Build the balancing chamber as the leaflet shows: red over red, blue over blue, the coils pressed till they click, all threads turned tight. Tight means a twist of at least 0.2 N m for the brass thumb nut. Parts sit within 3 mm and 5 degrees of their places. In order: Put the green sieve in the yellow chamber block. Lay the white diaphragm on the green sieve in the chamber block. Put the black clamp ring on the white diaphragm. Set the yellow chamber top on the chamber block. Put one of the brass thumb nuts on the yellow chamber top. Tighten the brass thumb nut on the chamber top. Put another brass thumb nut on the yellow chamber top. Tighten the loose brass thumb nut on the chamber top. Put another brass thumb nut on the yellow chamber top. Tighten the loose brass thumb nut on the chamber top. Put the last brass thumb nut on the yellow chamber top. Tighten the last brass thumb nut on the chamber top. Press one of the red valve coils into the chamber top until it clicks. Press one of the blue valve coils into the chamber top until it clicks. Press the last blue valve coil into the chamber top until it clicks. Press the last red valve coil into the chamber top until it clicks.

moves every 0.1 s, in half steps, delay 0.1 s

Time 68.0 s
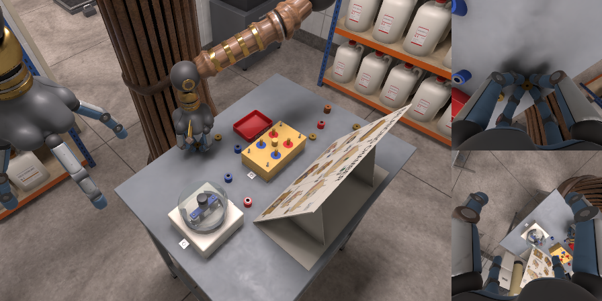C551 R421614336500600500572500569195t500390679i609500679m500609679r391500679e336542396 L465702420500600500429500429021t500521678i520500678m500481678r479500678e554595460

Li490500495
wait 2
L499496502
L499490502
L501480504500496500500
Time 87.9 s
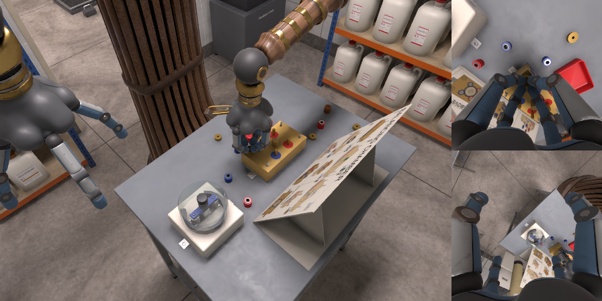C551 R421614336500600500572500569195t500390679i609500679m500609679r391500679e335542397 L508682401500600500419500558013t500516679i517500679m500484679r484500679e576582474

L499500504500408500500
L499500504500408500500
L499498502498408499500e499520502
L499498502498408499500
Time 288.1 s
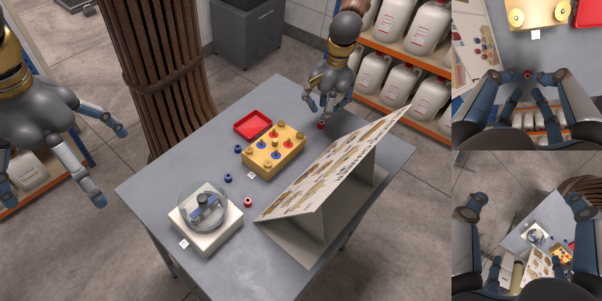C551 R421613336500600500572500569195t500390679i609500679m500609679r391500679e335542397 L571682437500600500401500513035t500527678i527500679m500473678r472500679e605563523

L506546510
L501528504
L499514504
hold
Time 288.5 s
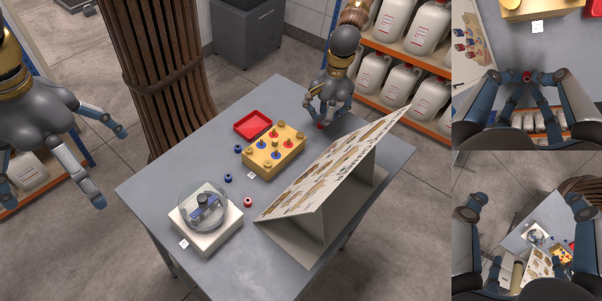C551 R421614335500600500572500569195t500390679i609500679m500609679r391500679e335542397 L573693440500600500401500513035t500527678i527500679m500473678r472500679e606570524

hold
hold
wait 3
L501510502
L501522504
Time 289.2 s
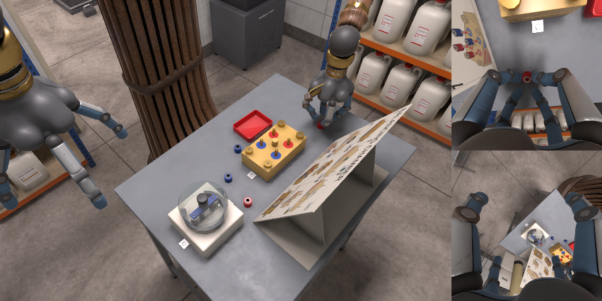C551 R421614336500600500572500569195t500390679i609500679m500609679r391500679e335542397 L573693440500600500401500513035t500527678i527500679m500473678r472500679e606570524

L499530504
L499530504
L499522504
L501512502
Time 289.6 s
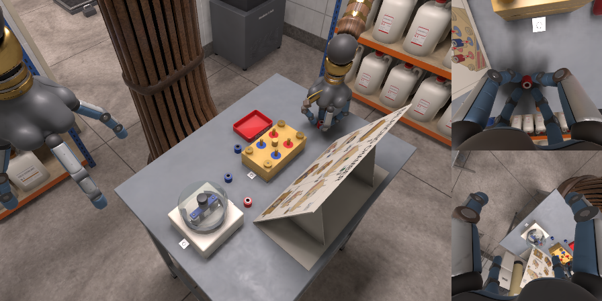C551 R421614336500600500572500569195t500390679i609500679m500609679r391500679e335542397 L573700440500600500401500513035t500527678i527500679m500473678r472500679e606574523

hold
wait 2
Lt500496500i495500500m500504500r505500500
hold
Lt500496500i495500500m500504500r505500500
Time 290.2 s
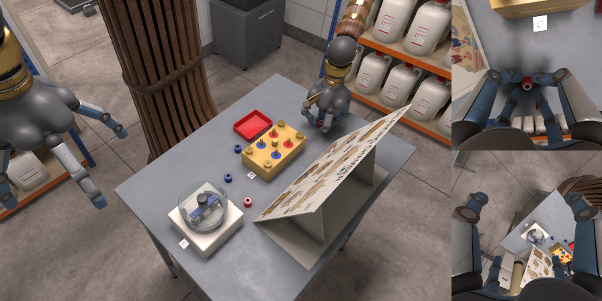C551 R421614336500600500572500569195t500390679i609500679m500609679r391500679e335542397 L573701440500600500401500513033t500527678i527500679m500474678r473500679e606575523

Lt500496500i494500500m500504500r505500500
Lt500496500i495500500m500504500r505500500
Lt500496501i494500500m500504501r505500500
Lt500501500i499500499m500505500r500500499
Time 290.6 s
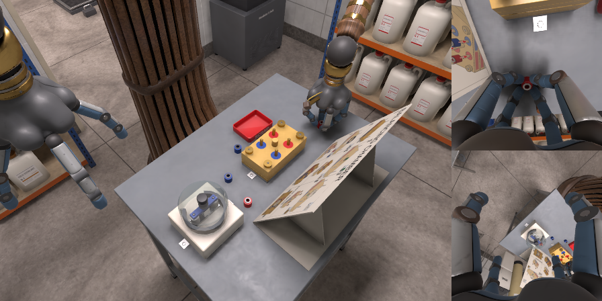C551 R421614336500600500572500569195t500390679i609500679m500609679r391500679e335542397 L573701440500600500401500513023t500521679i521500680m500478679r479500679e606575523

Lt500496498i492501496m500506497r508500496
Lt500488493i481501489m500516490r519500489
Lt500481489i472500482m500525483r528500483
Lt500480488i470499481m499526483r529500482
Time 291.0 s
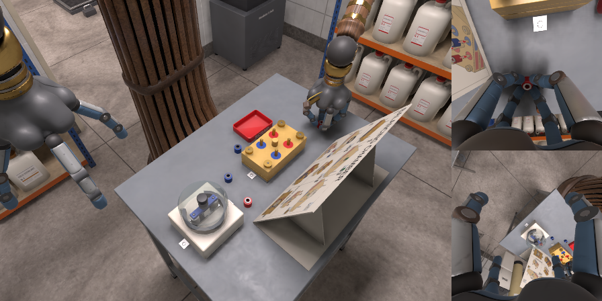C551 R421614336500600500572500569195t500390679i609500679m500609679r391500679e335542397 L573701440500600500401500513020t500521679i519500679m500481679r480500679e606575523

Lr528502483
Lt500482489r527503483
Lm497525484
Li471497481
hold
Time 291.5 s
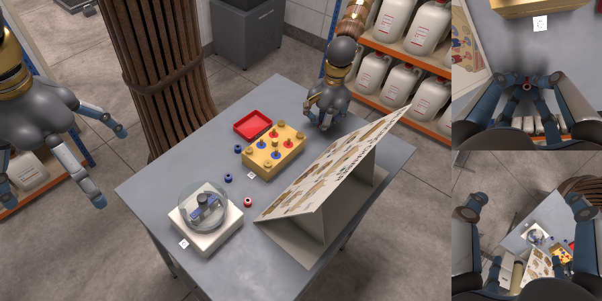C551 R421614336500600500572500569195t500390679i609500679m500609679r391500679e335542397 L573701440500600500401500513018t500519678i519501679m502482678r482499678e606575523

L499494502
L499488504
L499472504500496500500m496525484r526504483
L498452501500490500500
L490430497500482500500
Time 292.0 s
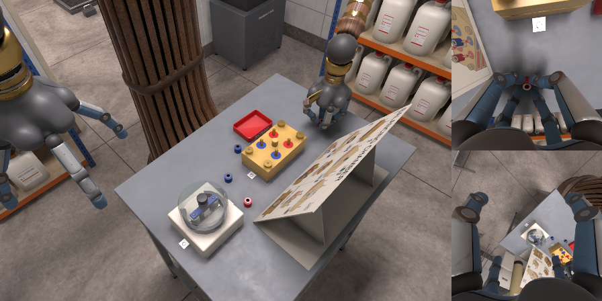C551 R421614336500600500572500569195t500390679i609500679m500609679r391500679e335542397 L573698440500600500401500511018t500519678i519501679m502482678r482499678e606573523

L474414491499472502500
L453412481500468500500
L431428471500466500500
L415450462500466500500i471496481m496524484r526505483
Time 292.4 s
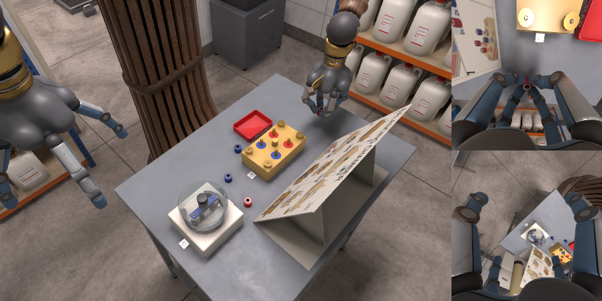C551 R421614336500600500572500569195t500390679i609500679m500609679r391500679e335542397 L568680437500600500400500492018t500519678i519501679m501482678r481499678e605563523

L407474455500466500500
L402490456502466501500
L400498456500468500500
L409502460500470500500
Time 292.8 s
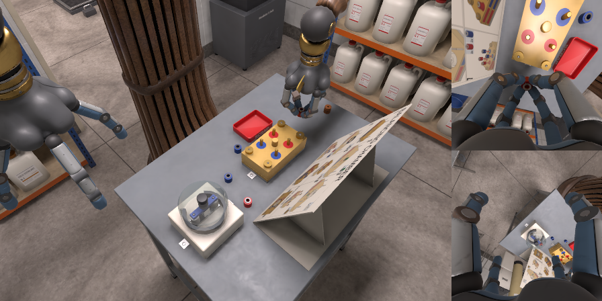C551 R420614336500600500572500569195t500390679i609500679m500609679r391500679e335542397 L550674429501600500405501469018t500519678i518500679m501482677r481500678e599560507

L428506469499476502500
L448508479498482501500
L470510489498488499500
L484510498500494500500
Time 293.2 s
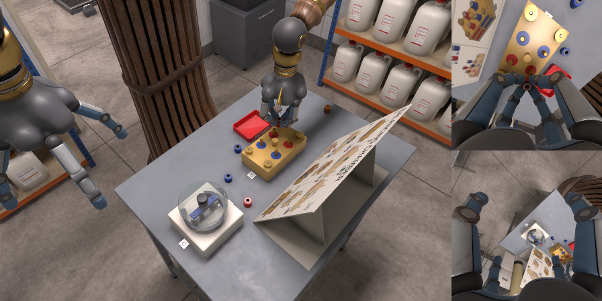C551 R420614336500600500572500569195t500390679i609500679m500609679r391500679e336541397 L531675419500600500414501449018t500519678i518500679m501482677r481500678e591563493

L494504500
hold
L501498502498500501500
hold
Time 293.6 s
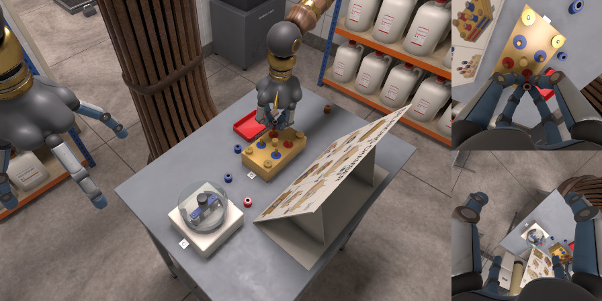C551 R421614336500600500572500569195t500390679i609500679m500609679r391500679e336541397 L529676418501600501416501446018t500519678i518500679m501482677r481500678e590564491

L499498504500500500500i471496481m495524484r526506483
hold
hold
hold
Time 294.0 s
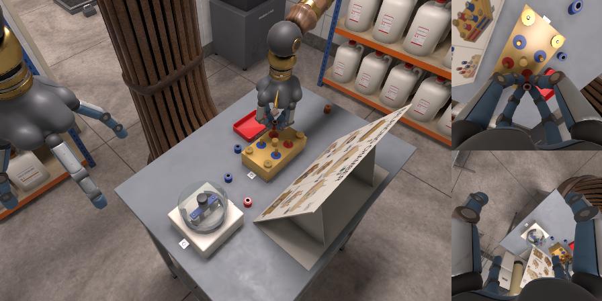C551 R421614336500600500572500569195t500390679i609500679m500609679r391500679e335541397 L528676419500600500416500446018t500519678i518500678m500482677r481501678e590564492

hold
Lt501481489i473498483m499524485r528503483
hold
hold
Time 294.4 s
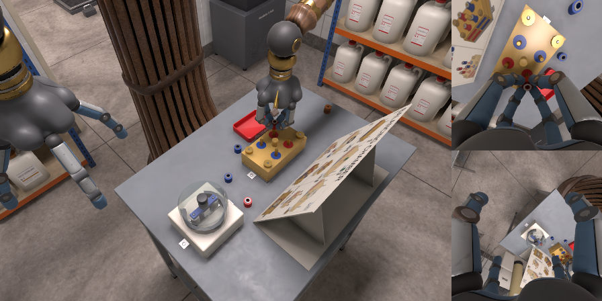C551 R421614336500600500572500569195t500390679i609500679m500609679r391500679e335541397 L529676418500600500416500446018t500519678i517499678m498482677r480502678e590564492

L501500502
L501504502499500502500
L501508502499500504500
L499508502
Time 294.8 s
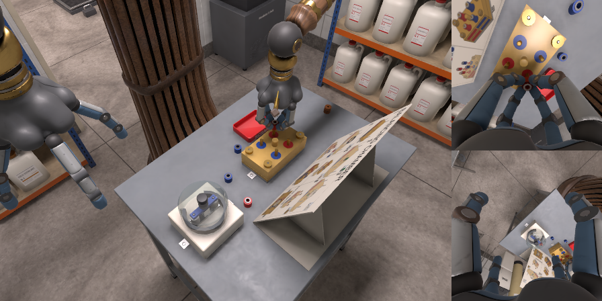C551 R421614336500600500572500569195t500390679i609500679m500609679r391500679e335541397 L529677418500600500416500446018t500519678i517499678m499482677r480501679e591565492

L499508502
L499508502
L499508504t500481488i473499483m500524485r528502482
L499510504
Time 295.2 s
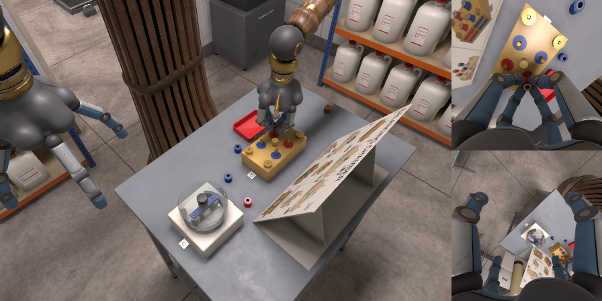C551 R421614336500600500572500569195t500390679i609500679m500609679r391500679e335541397 L529679418498600500416499446018t500519678i517499678m499482677r480502679e591566492

L499510502
L501508502
L501508504
L499510504
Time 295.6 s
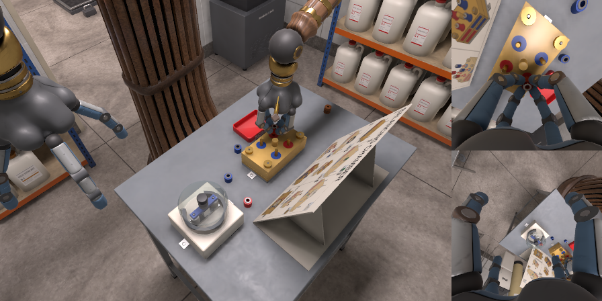C551 R421614336500600500572500569195t500390679i609500679m500609679r391500679e335541397 L529681418498600500416499446018t500519678i518499678m499482678r480501678e591568492

L499506502
hold
L501498502i473500483
hold
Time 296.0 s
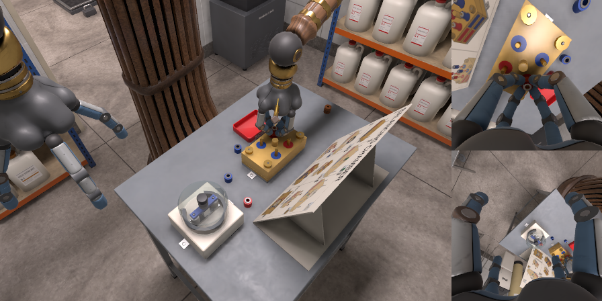C551 R421614336500600500572500569195t500390679i609500679m500609679r391500679e335541397 L529683418498600500416499446018t500519678i518499678m499482678r480501678e591569491

hold
L499504504t500480487i471500481m500526483r530502481
L499512504
L499514502
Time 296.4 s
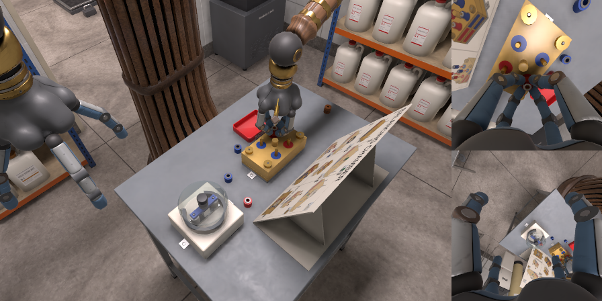C551 R421614336500600500572500569195t500390679i609500679m500609679r391500679e335541397 L529684418498600500416499446018t500519678i518500678m499482677r480501678e591569492

L499512502
L501514504
L501518504
L501520502
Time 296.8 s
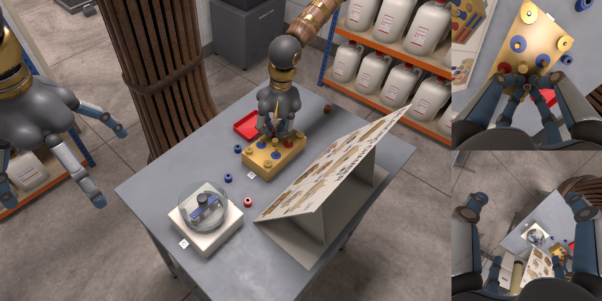C551 R420613336500600500572500569195t500390679i609500679m500609679r391500679e336541397 L529686418499600500416499446017t500519677i518500678m500482677r481500678e590571491

L501522502t500481489i470500480m500528482r531500480
hold
hold
L501510502
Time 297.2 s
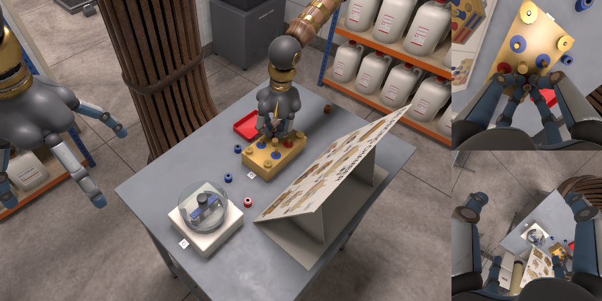C551 R420614336500600500572500569195t500390679i609500679m500609679r391500679e336542396 L529686418499600500416499446017t500519677i517500678m500482677r481500678e590571491

L501498502
L501498502
hold
hold
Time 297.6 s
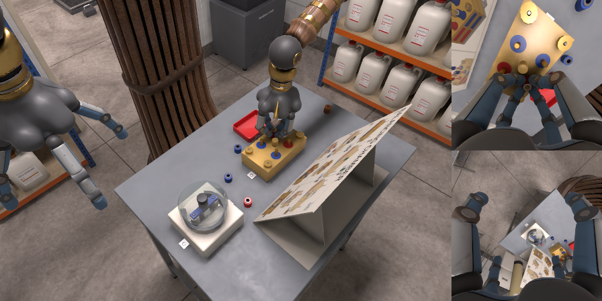C551 R421614335500600500572500569195t500390679i609500679m500609679r391500679e336542396 L529685418498600500416499446017t500519678i517500678m500482677r481500678e590571491

hold
Lt500485492i476500486m500521487r524500486
Lt500495497i492500496m500508496r509500496
Lt500501500i501500500m500499500r499500500
Lt500501500m500499500
Lt500501499i501500499m500499499r499500499
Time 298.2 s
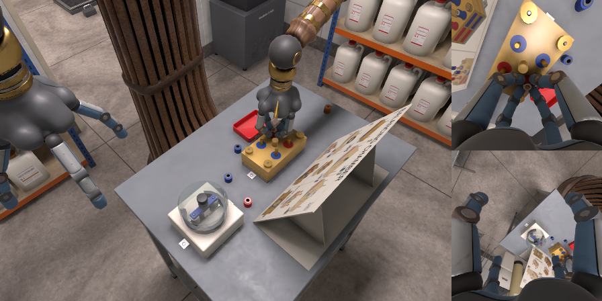C551 R421614336500600500572500569195t500390679i609500679m500609679r391500679e336541397 L529685418498600500416499446021t500521678i519501679m500481678r479500679e590570491

Lt500502499i502500499m500498499r499500499
Lt500506500i507500500m500494500r495500500
Lt500507501i508500501m500493501r494500500
L499498504t500504501r494500500
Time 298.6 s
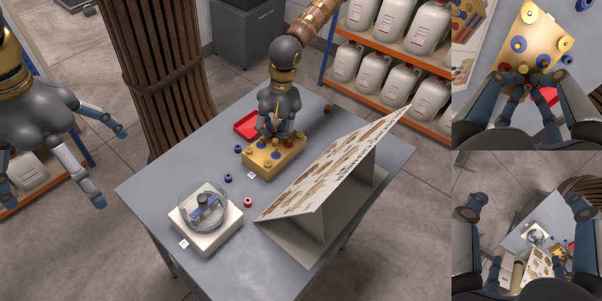C551 R421614336500600500572500569195t500390679i609500679m500609679r391500679e336542397 L529686418498600500416499446029t500525678i523501678m500477677r475500678e590570491

Lm500497501r497500500
Li501499500
L499492502r501500501
L499482502
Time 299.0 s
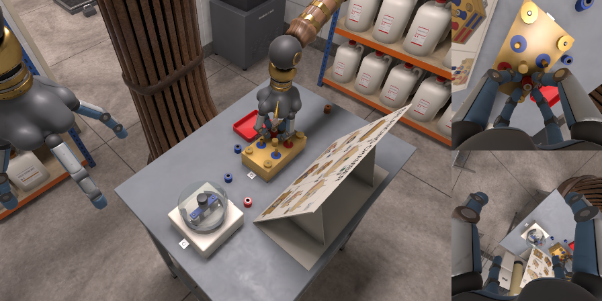C551 R421614336500600500572500569195t500390679i609500679m500609679r391500679e335541397 L529685418498600500416499446035t500528679i528500679m500473678r471500678e590570491

L499466504500502500500
L493454504499506498500
L463448500497516495500
L424450498495528495500
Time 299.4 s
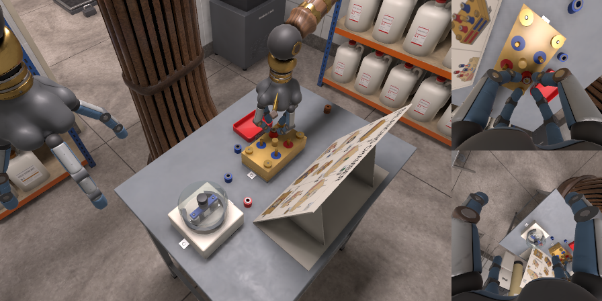C551 R421614336500600500572500569195t500390679i609500679m500609679r391500679e335541397 L527677418500600499414499449036t500528679i527500679m500473678r472500679e591566492

L402470495494534492500
L395502496494534490500
L410540496496534491500
L430570497496532491500
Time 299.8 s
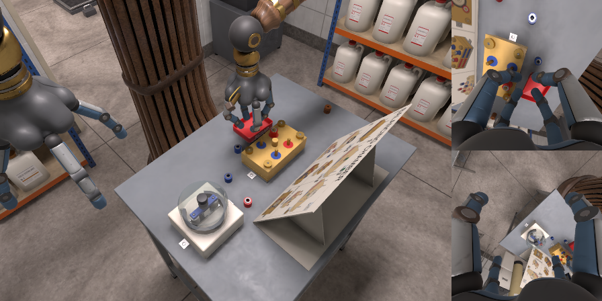C551 R420614336500600500572500569195t500390679i609500679m500609679r391500679e335542397 L506674416505600495404504473035t500528679i527500679m500473678r472500679e581561480

L458576501496528493500
L482566505495522495500
L495548505497514497500
L499530504499510498500
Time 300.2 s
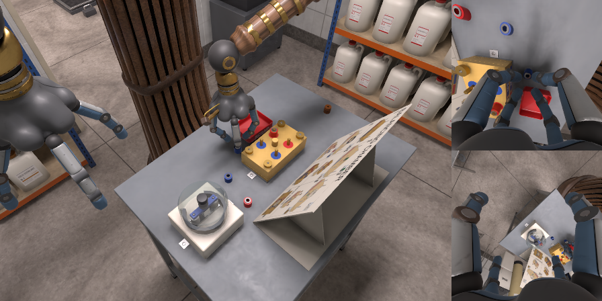C551 R421614336500600500572500569195t500390679i609500679m500609679r391500679e336541396 L498690416510599491401509492035t500528679i528500679m500473678r472500679e571570470

hold
L499502502
hold
hold
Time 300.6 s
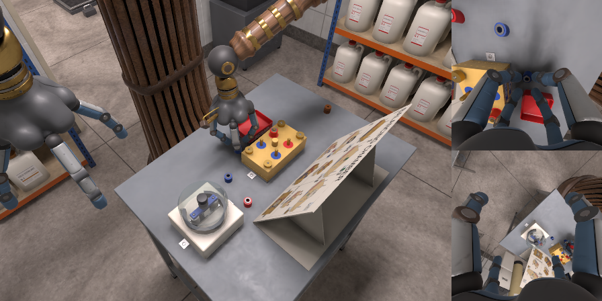C551 R420614336500600500572500569195t500390679i609500679m500609679r391500679e336541397 L498693416510599491401510495035t500528679i528500679m500473678r472500679e570572469

hold
L499498504
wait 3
L499512502
L501524502
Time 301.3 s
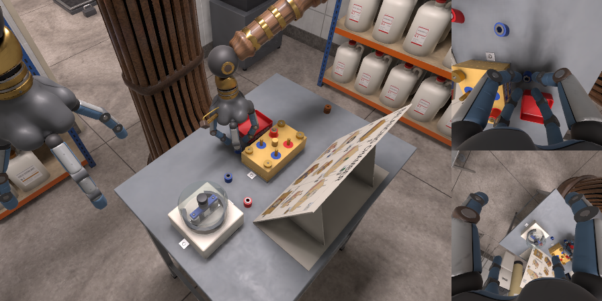C551 R421614336500600500572500569195t500390679i609500679m500609679r391500679e336541397 L498693416510599491401510495035t500528679i528500679m500473678r472500679e570572469

L501530504
L499528502
L499522502
L499512504
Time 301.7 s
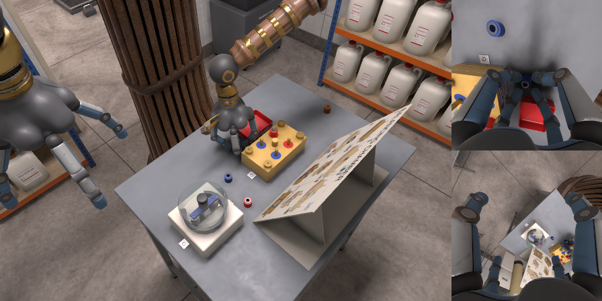C551 R421614336500600500572500569195t500390679i609500679m500609679r391500679e336541397 L498700416510599491401510495035t500528679i528500679m500473678r472500679e569577468

L499504504
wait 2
Lt500498500i497500500m500502500r504500499
Lt500496500i495500500m500504500r506500499
Lt500496500r506500500
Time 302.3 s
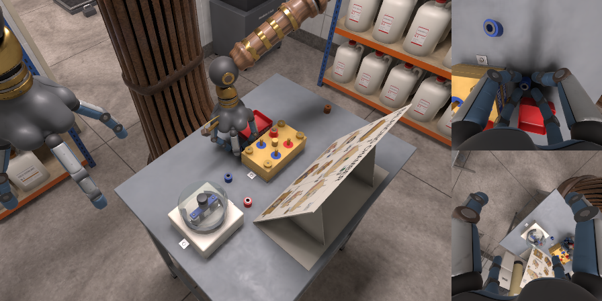C551 R421614336500600500572500569195t500390679i609500679m500609679r391500679e336541397 L498701416510599491401510495035t500528679i527500679m500473678r473500679e569578468

Lt500496500i495500500m500504500r505500500
Lt500496500i495500500m500504500r505500500
Lt500496500i494500500m500505500r505500500
Lt500496500i494500499m500505500r505500500
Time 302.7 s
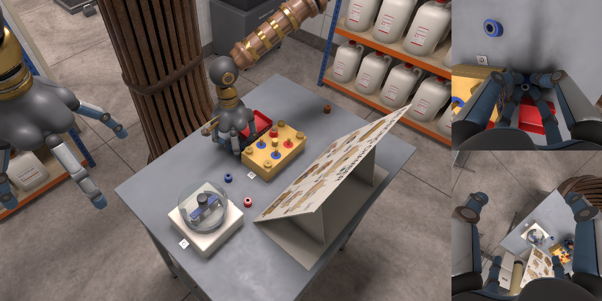C551 R421614336500600500572500569195t500390679i609500679m500609679r391500679e336541397 L498701416510599491401510495025t500522679i522500679m500477679r480500679e569578468

Lt500496500i499500499m500499500r500500499
Lt500495500r500500499
Lt500497498i490500496m500509496r509500496
Lt500491493i479500489m500521489r521500489
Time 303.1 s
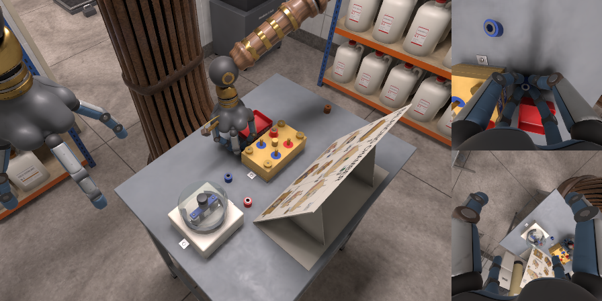C551 R421614336500600500572500569195t500390679i609500679m500609679r391500679e336541397 L498701416510599491401510495021t500518679i521500680m500477679r480500679e569578468

Lt500484489i470501482m500531482r530500482
Lt500482489i469499480m500530482r531499481
Lm501528482
Lr530498481
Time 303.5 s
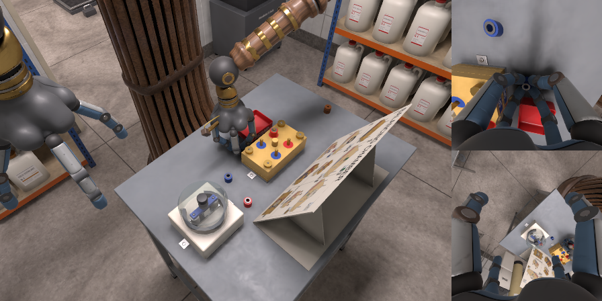C551 R421614336500600500572500569195t500390679i609500679m500609679r391500679e336541397 L498701416510599491401510495017t500518678i519501679m500481678r483501679e569578468

hold
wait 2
L501496502
L501490502
L499482502500496500500
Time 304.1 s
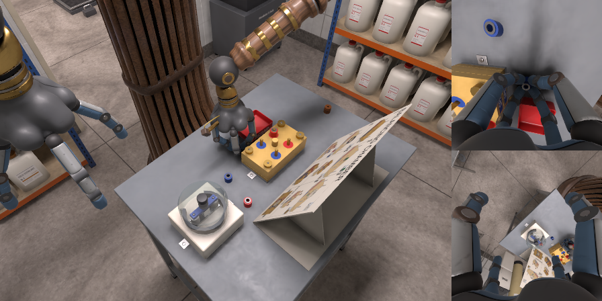C551 R421614336500600500572500569195t500390679i609500679m500609679r391500679e336541397 L498701416510599491401510495017t500517678i519501679m500481678r483501679e569578468

L499472502499478502500
L501464502498454506500
L502454501500428508500e512492510
L504446501501408511500
